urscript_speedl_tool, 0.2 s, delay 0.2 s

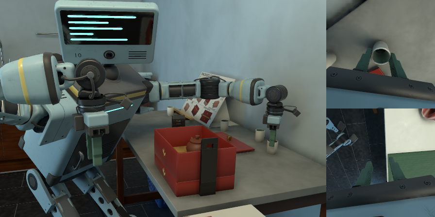R -168 288 719, 1 100 -1, 46 -1 -89, 41. L 469 426 1256, 0 100 0, -39 0 -92, 43. Base. Camera 479, 0 22 98, 100 -1 0

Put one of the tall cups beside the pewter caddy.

speedl(in_tool([0.000, 0.000, 0.000, 0.00, 0.00, 0.00]), a=5) # right
rq_move(161) # right
speedl(in_tool([-0.010, 0.020, -0.113, 0.00, 0.00, 0.00]), a=5) # left
rq_move(162) # left
set_base([0.000, 0.000, 0.00])
